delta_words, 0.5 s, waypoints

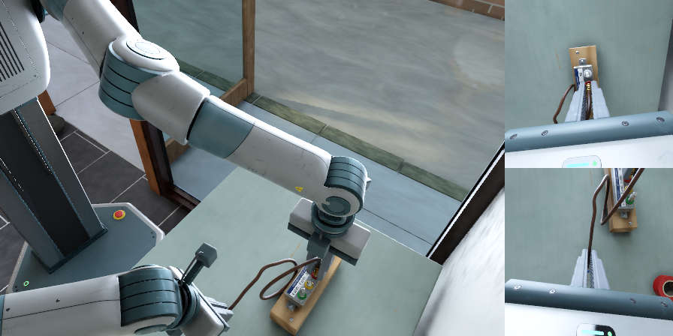R -51 710 277, 31 91 28, 67 0 -74, 6. L 131 689 355, 0 100 0, 83 0 -56, 12. Camera 1567, 0 74 67, 100 -1 0

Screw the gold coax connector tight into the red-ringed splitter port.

R right 0 tipaway 0 close 6 L right 0 cw 33 close 12
